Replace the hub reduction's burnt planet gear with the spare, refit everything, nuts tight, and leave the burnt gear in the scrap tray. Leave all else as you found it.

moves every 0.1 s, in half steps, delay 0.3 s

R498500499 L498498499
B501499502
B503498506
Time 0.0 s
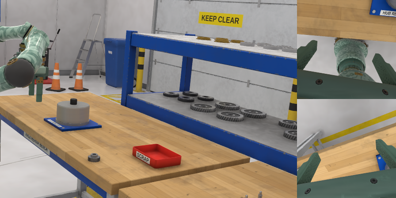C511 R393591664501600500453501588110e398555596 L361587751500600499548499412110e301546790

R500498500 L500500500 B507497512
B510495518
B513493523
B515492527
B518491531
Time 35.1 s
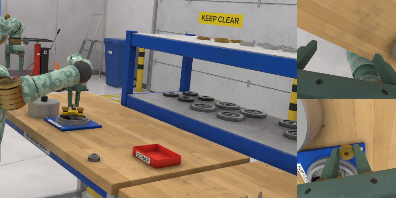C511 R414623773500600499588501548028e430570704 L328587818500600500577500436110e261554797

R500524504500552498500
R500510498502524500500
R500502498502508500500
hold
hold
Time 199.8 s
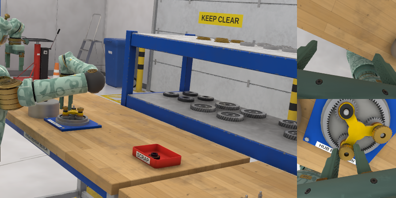C511 R412615733500600500592500460028e449571673 L328587818500600500577500436110e261555797

R498500500498618500500
R498500500498616502500
R498500500500618500500
R498500500498618500500
R498500500498616500500
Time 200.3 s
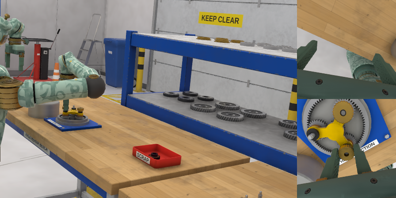C511 R412615733500600500493500400028e449576674 L328587818500600500577500436110e261555797

R498500500498616500500
R498500500498616500500
R498500500500610502500
R498500500500566502500
R498500500500522500500
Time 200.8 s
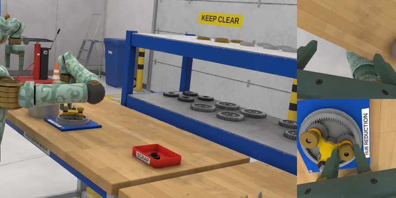C511 R412615733501600500407501463028e449583676 L328587818500600500577500436110e261555797

hold
hold
R498500500500500502510
hold
hold
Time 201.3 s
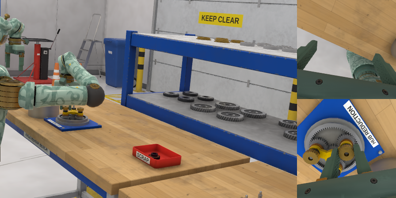C511 R412615733501600500402501482029e449585677 L328587818500600500577500436110e261555797

hold
R498498498500490500500
R500498498500450500500
R500500498502406500500e503484492
R500498500502388500500
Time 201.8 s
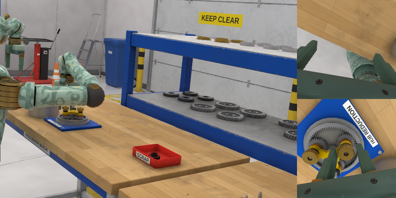C511 R411615733500600500404500473038e449585677 L328587818500600500577500436110e261555797

R500498500502384500500
R498498500502384500500
R498498498502384500500
R500498498502382500500
R500498498502382500500
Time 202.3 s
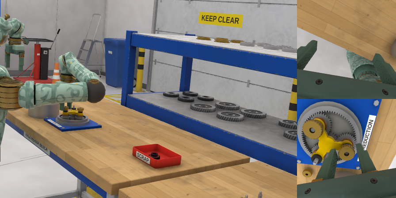C511 R411616733499600500466500406038e449579675 L328587818500600500577500436110e261555797

R498498500502384498500
R498498500500384498500
R500498498500384500500
R500498498502384502500
R500500500502384500500
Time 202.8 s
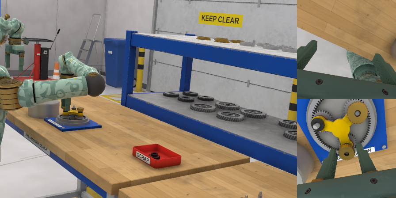C511 R411616733500600500571500429038e449572673 L328587818500600500577500436110e261555797

R500500500502382500500
R498498500500384500500
R500498498500384500500
R500498498502382500500
R498498498502382500500
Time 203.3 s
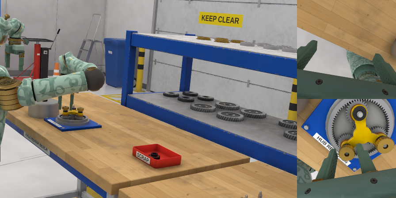C511 R411616733500600500595500533038e448566672 L328587818500600500577500436110e261555797

R498498500500384500500
R498500500500382500500
R500498500502384500500
R500498498500384500500
R500498498500382500500
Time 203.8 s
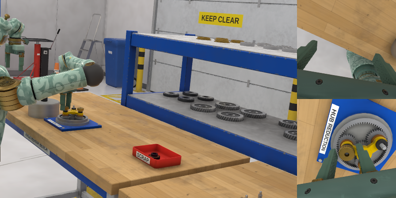C511 R411616733500600500500500600038e447562671 L328587818500600500577500436110e261555797

R500498500500390500462
R500500500500432500500
hold
hold
R498500500500508500500
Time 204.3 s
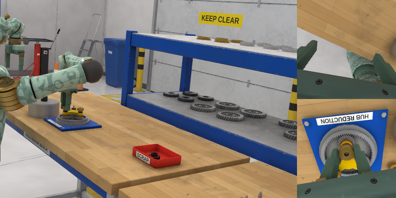C511 R411616733500600499424500566028e446559670 L328587818500600500577500436110e261555797

R498500500500550500500
R498500500500594500500
R498500500500614500500
R498500500500620500500
R498500500500618500500
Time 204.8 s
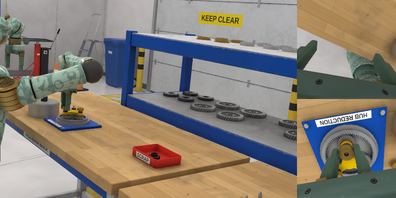C511 R411616733500600500452500588028e446560671 L328587818500600500577500436110e261555797

R498500500500616500500
R498500500498618500500
R498500500498618500500
R498500500500616500500
R498500498500616500500
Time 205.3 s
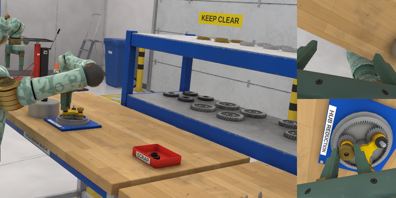C511 R411616733500600500560500580028e447564671 L328587818500600500577500436110e261555797

R498500498500618500500
R498500498498618502500
R498500498498616502500e503528508
R498500498500616500500
R498500500500618500500
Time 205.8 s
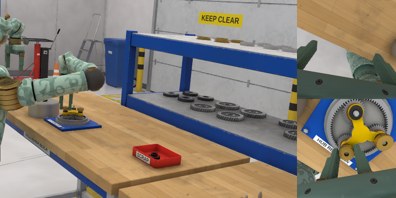C511 R411616733500600500598500481028e448568672 L328587818500600500577500436110e261555797

R498500500500618500500
R498500500498618500500
R498500498498618502500
R498500498500616500500
R498500498498616500500
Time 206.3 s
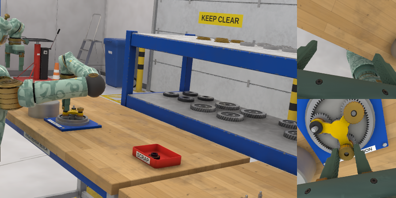C511 R412616733500600500515500401028e449575674 L328587818500600500577500436110e261555797

R498500500498616500500
R498502500498618500500
R498502500500618502500
R498502500500610502500
R498502500500566502500
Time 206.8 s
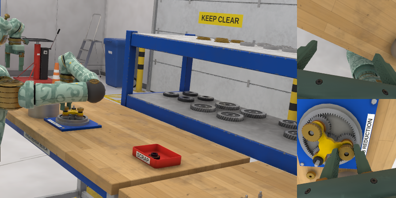C511 R412616733501600500424501434028e449581676 L328587818500600500577500436110e261555797

R498502500500524502500
hold
hold
R498502500500498502510
hold
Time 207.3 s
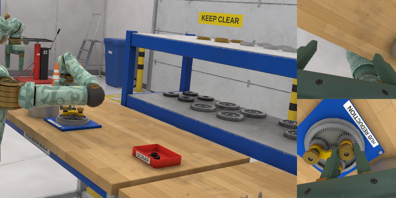C511 R412616733501600501402501482028e449585677 L328587818500600500577500436110e261555797

hold
hold
R500498498500490500500
R500498498500450500500
R500498500500408500500
